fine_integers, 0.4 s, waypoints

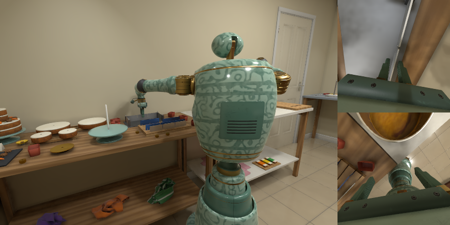R 349 7 1030, 0 0 -100, 0 -100 0, 110. L 505 605 894, 0 -1 -100, 86 51 0, 22. Base. Camera -807 243 1222, 97 10 -22, 9 -100 -3
34889,690,103008,31412,1,0,11000,50545,60505,89407,15612,27242,-91,2167,0,0,0

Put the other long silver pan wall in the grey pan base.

34851,648,103019,31418,0,13,11000,49162,55946,96786,20062,23785,802,2167,3,4,1
